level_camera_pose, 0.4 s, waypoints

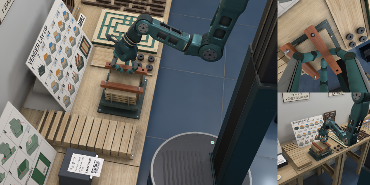R 42 1358 1314, 4 100 7, 94 -6 33, 24, tips 0 -17 150, 23 13 153, -14 8 151. Base. Camera 1487, 5 75 66, 100 -7 0
R511839579504600507594494533024t500500500i500500500m500500500 B500500500

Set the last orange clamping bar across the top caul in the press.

R511843579503600507594494534009t500505497i481490492m510495495
